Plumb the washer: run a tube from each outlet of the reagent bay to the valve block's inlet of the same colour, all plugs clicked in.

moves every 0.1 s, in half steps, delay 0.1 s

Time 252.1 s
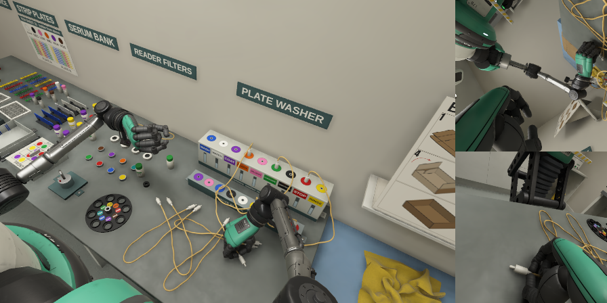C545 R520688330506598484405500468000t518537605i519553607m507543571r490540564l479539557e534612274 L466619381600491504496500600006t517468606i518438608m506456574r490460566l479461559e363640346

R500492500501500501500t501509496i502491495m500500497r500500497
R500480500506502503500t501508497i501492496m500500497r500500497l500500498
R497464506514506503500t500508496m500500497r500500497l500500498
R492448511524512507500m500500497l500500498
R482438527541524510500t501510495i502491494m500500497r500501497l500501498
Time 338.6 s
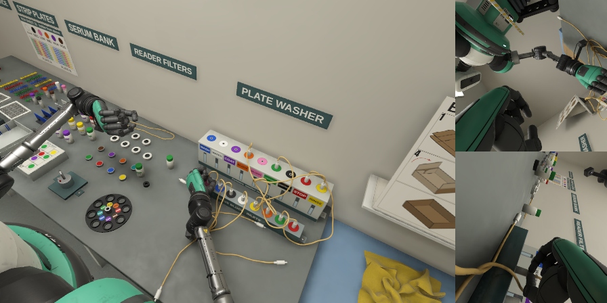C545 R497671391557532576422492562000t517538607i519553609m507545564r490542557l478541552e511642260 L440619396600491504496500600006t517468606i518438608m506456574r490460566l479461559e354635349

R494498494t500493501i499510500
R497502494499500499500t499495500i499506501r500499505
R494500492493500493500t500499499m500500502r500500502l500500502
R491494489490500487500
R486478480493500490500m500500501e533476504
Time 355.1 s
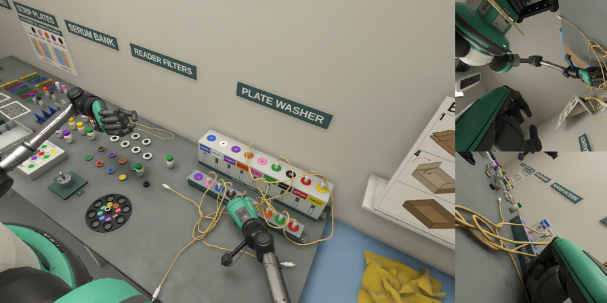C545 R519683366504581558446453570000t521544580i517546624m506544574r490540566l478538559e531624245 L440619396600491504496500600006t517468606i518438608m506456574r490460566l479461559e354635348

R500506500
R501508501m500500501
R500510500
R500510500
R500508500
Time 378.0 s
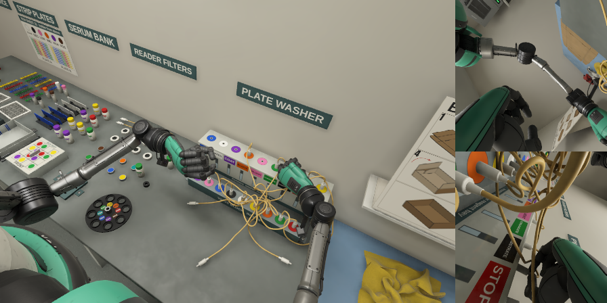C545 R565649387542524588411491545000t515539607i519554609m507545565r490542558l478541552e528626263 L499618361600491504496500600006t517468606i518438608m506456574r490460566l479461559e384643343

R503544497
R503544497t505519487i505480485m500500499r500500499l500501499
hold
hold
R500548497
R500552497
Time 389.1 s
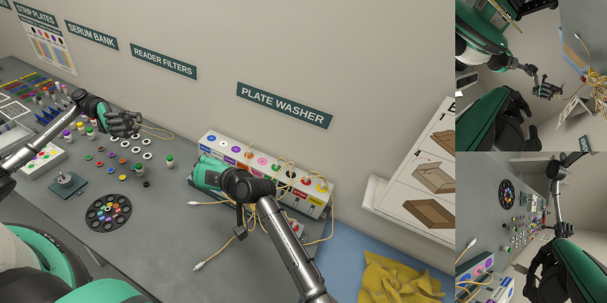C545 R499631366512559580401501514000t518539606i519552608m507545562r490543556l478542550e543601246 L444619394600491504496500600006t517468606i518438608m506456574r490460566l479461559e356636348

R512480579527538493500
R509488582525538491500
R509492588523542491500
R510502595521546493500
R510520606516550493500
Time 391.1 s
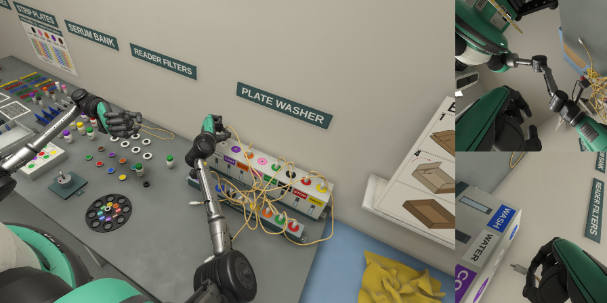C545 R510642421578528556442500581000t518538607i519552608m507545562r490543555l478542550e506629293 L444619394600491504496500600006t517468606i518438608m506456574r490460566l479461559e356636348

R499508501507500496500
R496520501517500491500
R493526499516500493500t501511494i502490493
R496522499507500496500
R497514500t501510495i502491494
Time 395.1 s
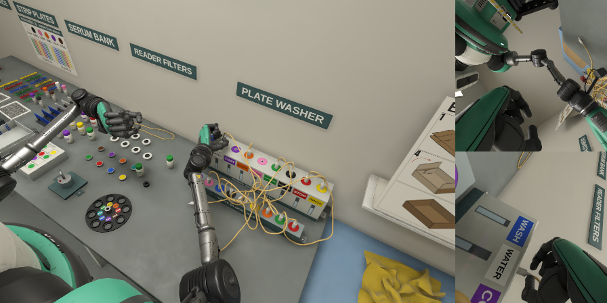C545 R508650421579519558442496581004t517533607i518561607m507543572r490541564l479540556e499635291 L444619394600491504496500600006t517468606i518438608m506456574r490460566l479461559e356636348

R487492490493500496500m499500502r500500501l500500502
R474482477
R460476461496500501500l500500502
R446476438493500510500e518514465
R439476417487500518500
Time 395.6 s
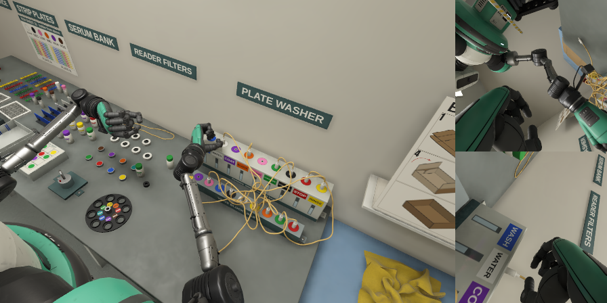C545 R501647414579521557442500581006t517531607i518563608m506543574r490540566l478540559e500636288 L444619395600491504496500600006t517468606i518438608m506456574r490460566l479461559e356636348

R439484400482502527500
R444496394479504533500t500501500
R466524401479514538500l501499500
R487552414479524544500 L500500500
R504578428479532552500
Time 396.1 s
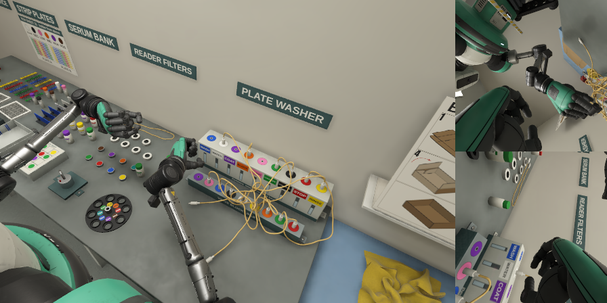C545 R488649389572551547447497585006t518532607i518563608m506543574r490540566l479539560e503642275 L444619394600491504496500600006t517468606i518438608m506456574r490460566l479461559e356636348

R517590441479536561500
R518590456482538569500
R515584470486536571500
R510580482490530564500
R507574490496522552500
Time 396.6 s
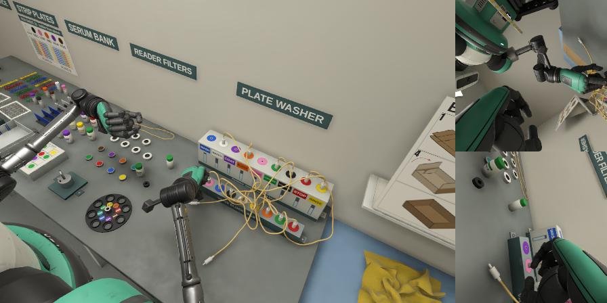C545 R490675375536592516483489598005t518532607i518563608m506543574r490540566l479539560e494649263 L444619394600491504496500600006t517468606i518438608m506456574r490460566l479461559e356636348

R503556497499514535500
R501536499500508520500
R500516500
R500506500
hold
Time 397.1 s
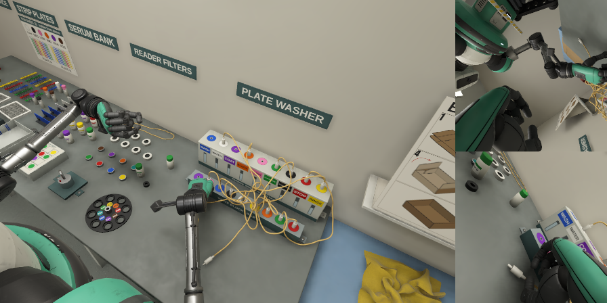C545 R489684374520597514492487599005t518532607i518563608m506543574r490540566l479539560e492650260 L444619394600491504496500600006t517468606i518438608m506456574r490460566l479461559e356636348

R500500500500500500500
hold
R499502496499502501500e508498500
R499506493496504501500e514496500
R500512492496506501500e514496500
R500516494497504503500e511496500
R500516497
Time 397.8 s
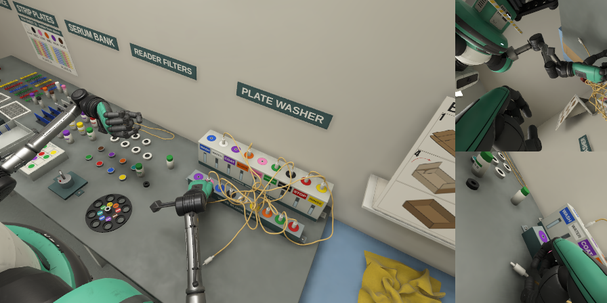C545 R489685373519597512495489599005t518532607i518563608m506543574r490540566l479539560e494650260 L444619394600491504496500600006t517468606i518438608m506456574r490460566l479461559e356636348

R500512500
hold
hold
hold
Rt500504500i501495500
R501500499
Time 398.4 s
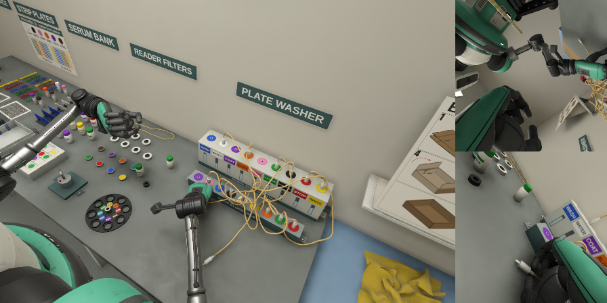C545 R489688373518598511496490599005t518532607i518563608m506543574r490540566l479539560e494650260 L444619394600491504496500600006t517468606i518438608m506456574r490460566l479461559e356636348

Ri501494500
Rt500502500i500494500
Ri500494500
Rt500502499i501495499
Rt500499499i500498499
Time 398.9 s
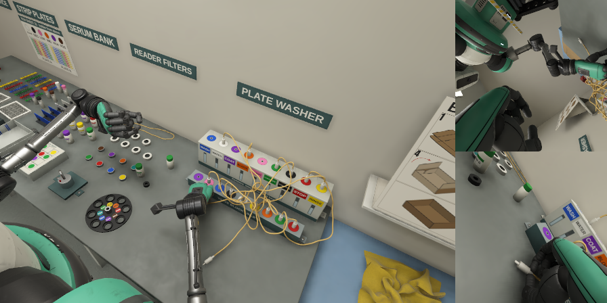C545 R489688372518598511495490599000t518536607i519555609m506543574r490540566l479539560e494650260 L444619394600491504496500600006t517468606i518438608m506456574r490460566l479461559e356636348

Rt500502498i501495497m500501499r500500499l500501499
Rt501505497i501493496m500500497r500500497l500500497
Rt501506497l501500497
Rm500500497r500500497l501500497
Rm500500497r500500497l501501497
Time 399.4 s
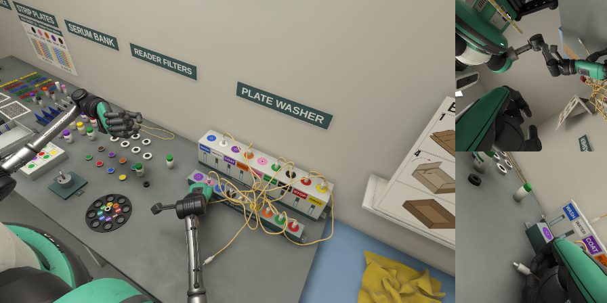C545 R489688372518598511495490599000t518536606i519552608m506543571r490540563l479539557e494650260 L444619394600491504496500600006t517468606i518438608m506456574r490460566l479461559e356636348

Ri501494497m500500497
Rm500500497r500500497l500500498
Rt500506497m500500497l500500498
Rm500500497r500501497l500500498
Rm500500497l500501498
hold
Rt501507497m500501498r499501499
R499494499499500499500t501511494i502490493m500501500r499502499l500501500 L494500503
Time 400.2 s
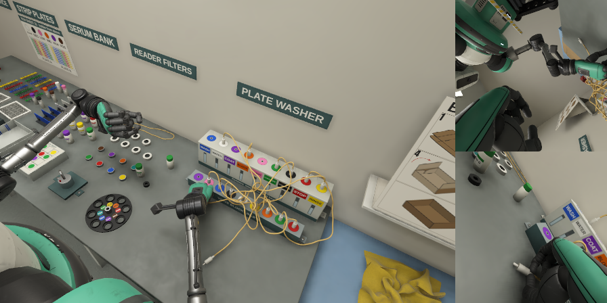C545 R489688372518598511495490599000t518536606i519552608m506543564r491541557l479541552e494650260 L444619394600491504496500600006t517468606i518438608m506456574r490460566l479461559e356636348

R497488497496500499500t502517490i503484488 L483500509
R497470494490496499500t502519489i504483487m500501500 L469500517
R496450490487490496500 L458500526
R500424489489482492500t503518489i504483487l500500499 L455500528
R506404486493472487500t502516491i503484489 L462500524
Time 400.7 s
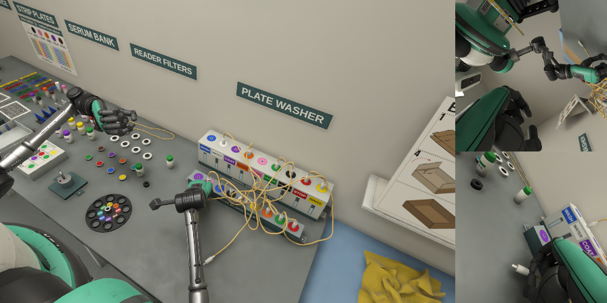C545 R489680371521598505491497600000t517538606i519551608m506545563r490543557l478542552e498648263 L437619399600491504496500600006t517468606i518438608m506456574r490460566l479461559e354634349

R510392493499468484500t502513493i503487492 L476500513
R510394507503466480500t502514492i503486491m500500501l501500501
R510402532506470475500 L499500501
R509414562510478467500t502511494i503489492r500499501
R507424583513484465500t501508496i502492494m500499502r500499502l500499502
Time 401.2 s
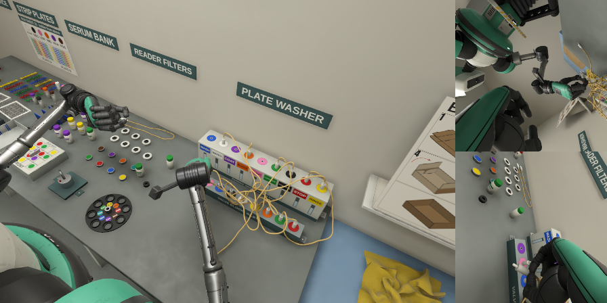C545 R491656373533593512466500594000t517538606i519551608m506545564r490543557l479542552e506642271 L432619401600491504496500600006t517468606i518438608m506456574r490460566l479461559e353633350

R506432593517486463500t501505498i501495497m500499503r500499503
R505436598520486463500t501504498m500499504r500499503l500499503e512446571
R506438596520488463500m500500504r500499503e516440566
R506452596522488460500l501499502
R503478599527486456500t500505498i501494496
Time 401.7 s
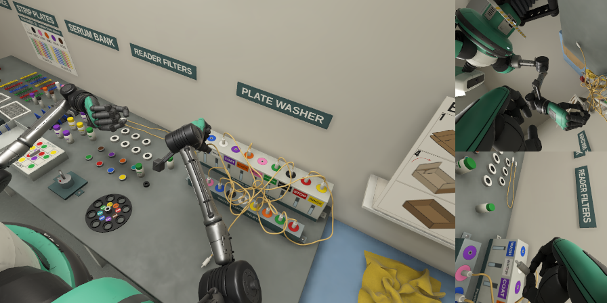C545 R495635400561572532453501588000t518537606i519552609m506544568r490541561l478540555e508627294 L432619401600491504496500600006t517468606i518438608m506456574r490460566l479461559e353633350

R505506600531484455500t500506497i501493496
R507532598531486455500
R513544583528488460500t501508496i502492495
R517544565521490470500
R520534545514494483500
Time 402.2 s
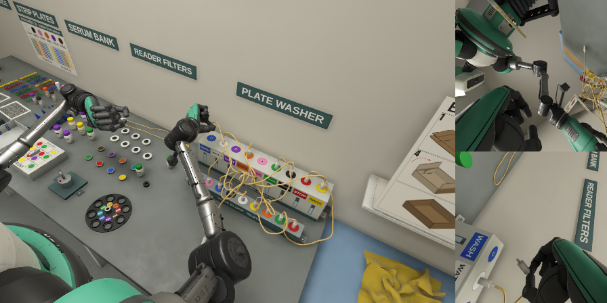C545 R498637423577538551445501583000t518537606i519551608m506544569r490541562l479539556e502624300 L432619401600491504496500600006t517468606i518438608m506456574r490460566l479461559e353633350

R516520527508496491500t501509495i502491494m500500499r500500499l500501499
R510510513
Rt501511494i502490493r500501498
R501502501
Rt501512494i502489492m500500499l500500499
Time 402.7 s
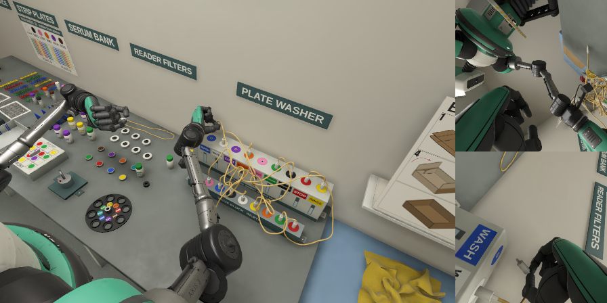C545 R501642430578528556442500582000t518537606i519551608m506544568r490541560l478540555e498623303 L432619401600491504496500600006t517468606i518438608m506456574r490460566l479461559e353633350

hold
R499500499t501513493i502488491m500500498r500500499
R499508496501500490500
R497518494506500480500t501514492i502486490r500500499l501501499
R496522493507500479500
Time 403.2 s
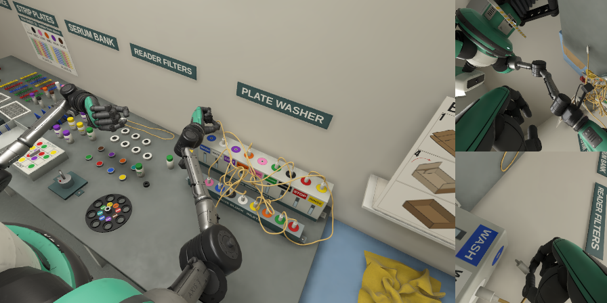C545 R501642430579525556442501582000t518538606i519551608m506544566r490542559l478540554e498623303 L432619401600491504496500600006t517468606i518438608m506456574r490460566l479461559e353633350

R496518496504500484500t502515491i503486489m500501499r500501499
R499510499501500490500
Rt502516490i503485488l500500499
R499502499
Rt502517490i504484488m500500499r500500499
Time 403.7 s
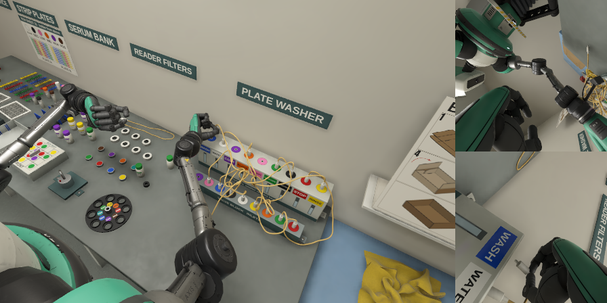C545 R501646429581514556443506582000t518538606i519551608m506545565r490542558l479541553e496626302 L432619401600491504496500600006t517468606i518438608m506456574r490460566l479461559e353633350

hold
Rt502518489i504483487m500500499r500500498
R500498500500502500500
R497498500499502499500t502519488i504482486m500500499l500501499
R497504500
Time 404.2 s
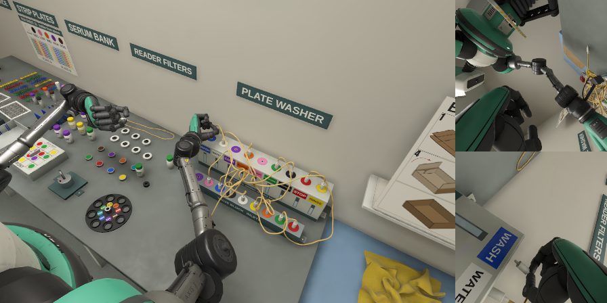C545 R501646429582514556443506582000t518538606i519551608m507545564r490542557l478541552e496626302 L432619401600491504496500600006t517468606i518438608m506456574r490460566l479461559e353633350

R500510500
R500512500
R500510500
R500508500
R501508499
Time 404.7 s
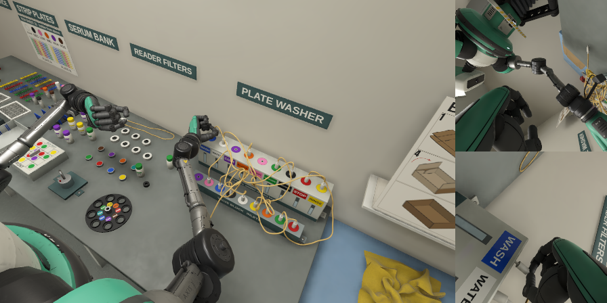C545 R500648429582514556443507582000t518538606i519551608m507545563r490542556l478542551e495626302 L432619401600491504496500600006t517468606i518438608m506456574r490460566l479461559e353633350

hold
R500506497
R496506496
R493506493
R489506492
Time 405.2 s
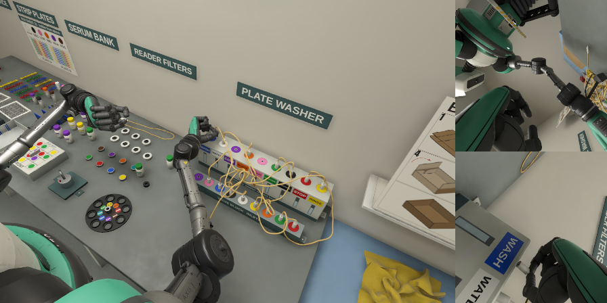C545 R500649429582513556443507582000t518538606i519551608m507545563r490542556l478542551e495626302 L432619401600491504496500600006t517468606i518438608m506456574r490460566l479461559e353633350

R489506492
R493510493
R499514496
hold
hold
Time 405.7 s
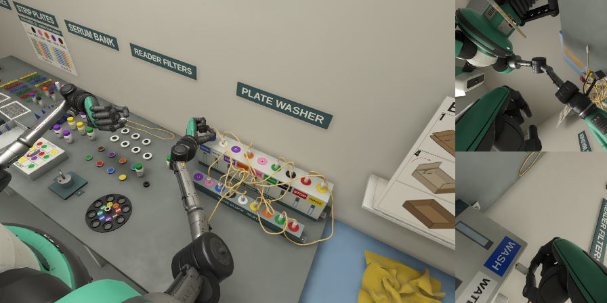C545 R498649427582513556443507582000t518538607i519552609m507545563r490542556l478542551e495628301 L432619401600491504496500600006t517468606i518438608m506456574r490460566l479461559e353633350

R500518497
R500522497
R501524496
R503528497
R504532496
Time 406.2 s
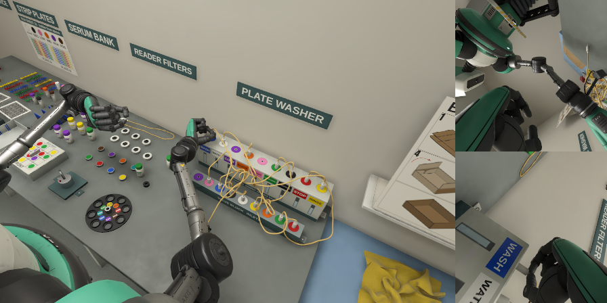C545 R498649427582513556443506582000t517538607i519552609m507545563r490542556l478542551e494628301 L432619401600491504496500600006t517468606i518438608m506456574r490460566l479461559e353633350

R504534496
hold
R506526497
hold
hold
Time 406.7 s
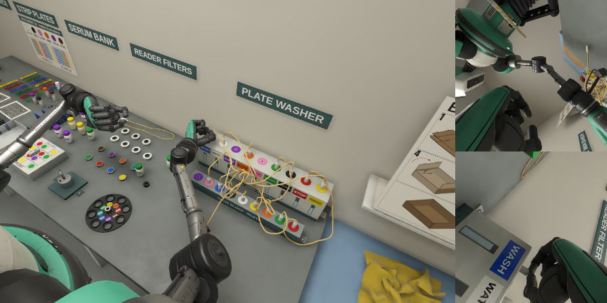C545 R498651427582512556443506582000t516538607i519552609m507545563r490542556l478542551e494628300 L432619401600491504496500600006t517468606i518438608m506456574r490460566l479461559e353633350

R503516500
R501506504
R500500506
R499496507
R499494504
Re503494503
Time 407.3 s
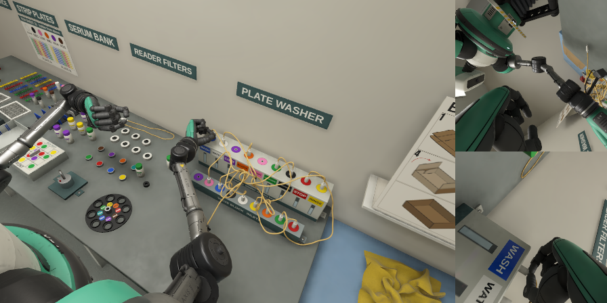C545 R498650427582514556443507582000t517538607i519551609m507545563r490542556l478542551e494628301 L433619401600491504496500600006t517468606i518438608m506456574r490460566l479461559e353633350

hold
hold
Rm500500499r500501500 L499500499
R496496501t503514491i503488490m500500502r500500502l501499501
R494496500t501503497i500500496m500499507r500499504l501499503
R493496499t501495500i499509499m500500507r500499506l501498507
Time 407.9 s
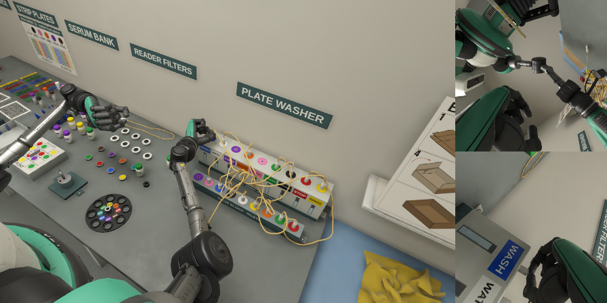C545 R498650428582514556443507582000t517538607i519551609m507545563r490543557l478542551e494627301 L432619401600491504496500600006t517468606i518438608m506456574r490460566l479461559e353633350

R493496499t501493500i499511499m500500504r500499504
R494498497501502501500t500493500i499510501m500500502l500499504
R491496494507502504500t500497500i500504500m500500502r500500502l500499502
R487492490511500508500m500500504
R476482479509500508500t500501500i500499500r500500502l500500501
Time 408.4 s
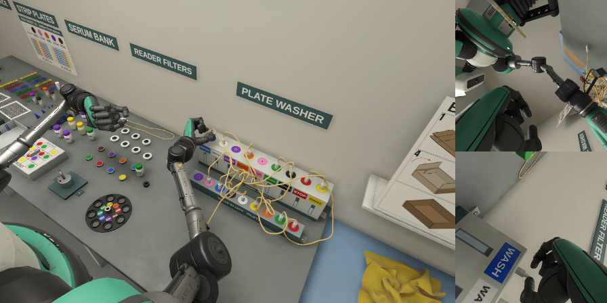C545 R496649427582513555444505582007t518531606i518563607m507544571r490541563l479539558e493628301 L432619401600491504496500600006t517468606i518438608m506456574r490460566l479461559e353633350

R465472468503500506500r500500502
R450468445496500507500
R442470425489500514500r500499501e520524463
R440478404483500523500
R446486393480498528500r500499501
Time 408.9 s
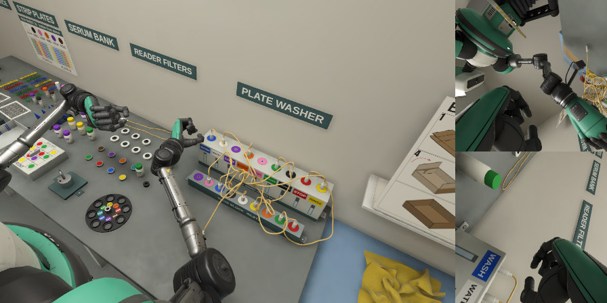C545 R485643416580521556443499582006t518532606i518562607m507544574r490541565l479539559e496634293 L432619401600491504496500600006t517468606i518438608m506456574r490460566l479461559e353633350

R466498387477494531500
R488514387473490533500
R515530385470484533500
R535542385469480534500
R546546385469478534500
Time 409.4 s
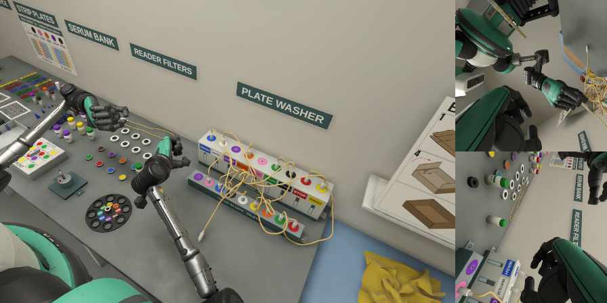C545 R479647384563556554435500576006t518532606i518562607m507544574r490540566l479539559e510640270 L432619401600491504496500600006t517468606i518438608m506456574r490460566l479461559e353633350

R546546388468478533500
R542550398468480530500
R536554412470482527500
R529562431473486521500
R525566443476490518500
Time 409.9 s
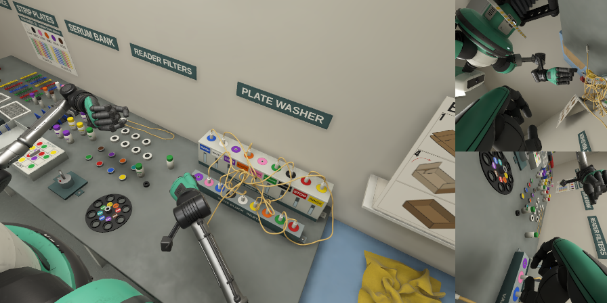C545 R487660359538581545423500564006t518532606i518562607m507544574r490540566l479539559e525631249 L432619401600491504496500600006t517468606i518438608m506456574r490460566l479461559e353633350

R521568453479494516500
R518562459482494516500
R514548469486496511500
R510530479490498507500
R504514490
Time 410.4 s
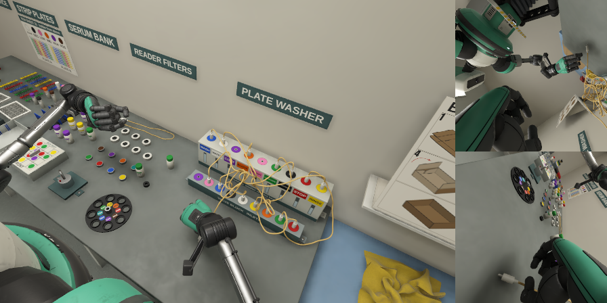C545 R492676347523592532419499559006t518532606i518562607m507544574r490540566l479539559e530625241 L432619401600491504496500600006t517468606i518438608m506456574r490460566l479461559e353633350

hold
hold
hold
R503502500500496500500
R506506500500492500500
R510512501500490500500
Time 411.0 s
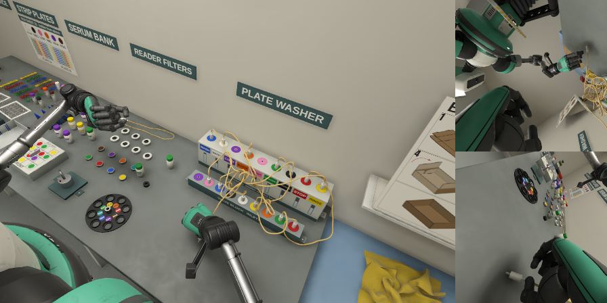C545 R493678345521593531418500557006t518532606i518562607m507544574r490540566l479539559e531625240 L432619401600491504496500600006t517468606i518438608m506456574r490460566l479461559e353633350

R510516504501490499500
R509518506
R506518506500498500500
R504514504
R503510503
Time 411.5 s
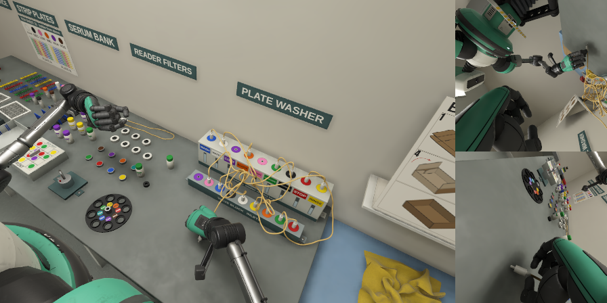C545 R495682346520593532415500553006t518532606i518562607m507544574r490540566l479539559e531625241 L432619401600491504496500600006t517468606i518438608m506456574r490460566l479461559e353633350

hold
R500502500
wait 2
Rt500502500i500498500
Rt500505500i500495500
hold
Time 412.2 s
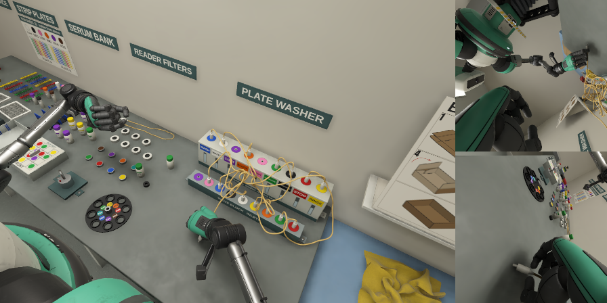C545 R495684347520593532415500553005t518532606i518562608m507544574r490540566l479539559e530625242 L432619401600491504496500600006t517468606i518438608m506456574r490460566l479461559e353633350

Ri501495500
Ri501495500
Rt500501500i501495500
Rt500497500i499500500
Rt500501499i500497499r500500499
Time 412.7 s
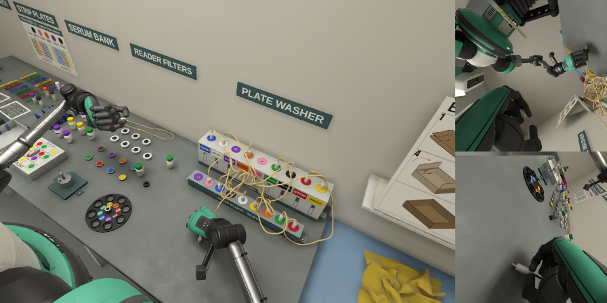C545 R495684347520593532415500553000t518536607i519554608m507544574r490540566l479539559e530625242 L432619401600491504496500600006t517468606i518438608m506456574r490460566l479461559e353633350

Rt501505497i501495497m500500497r500500497l500500498
Rt500507497i501493497l501500497
Rm500500497r500500497
Rm500500497r500500497l501501497
Rt501506497m500500497
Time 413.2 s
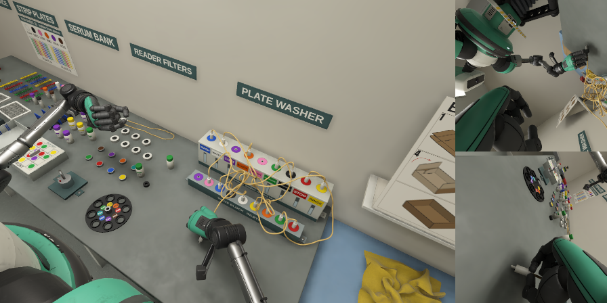C545 R495684347520593532415500553000t518537606i519553608m507544571r491540563l479539557e530625242 L432619401600491504496500600006t517468606i518438608m506456574r490460566l479461559e353633350

Ri501494497m500500497r500500497l500500498
Rm500500497r500500497l500500498
hold
Rm500500497r499501497l500501498
hold
Rm500500497l500501498
R500498500t501509496i502493496m500501499r500502499
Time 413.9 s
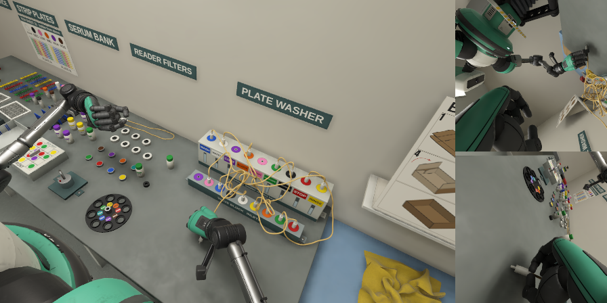C545 R495684347520593532415500553000t518537606i519552608m507544565r490541557l479541552e530625242 L432619401600491504496500600006t517468606i518438608m506456574r490460566l479461559e353633350

R500490500t502514492i503487491r500502500l500501500
R500478500501498499500t502519489i503483488
R504454499506498494500t502519488i502483487r500501500
R508430497514500491500m500500499l500500499
R516406496525500486500r500501499
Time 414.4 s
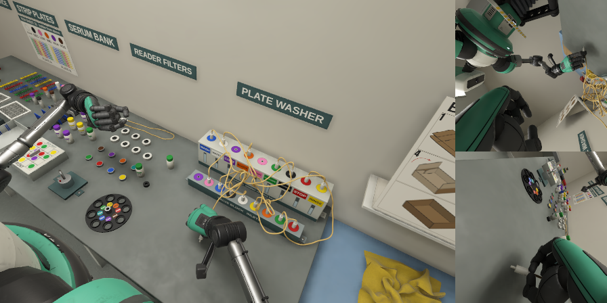C545 R495679347521592534415500552000t517538606i519552607m507545564r490543557l478542552e531624241 L432619401600491504496500600006t517468606i518438608m506456574r490460566l479461559e353633350

R520394494534498480500
R525388497538498476500
R531390503540498477500
R545400520537498480500
R557414537532496481500 L503500500
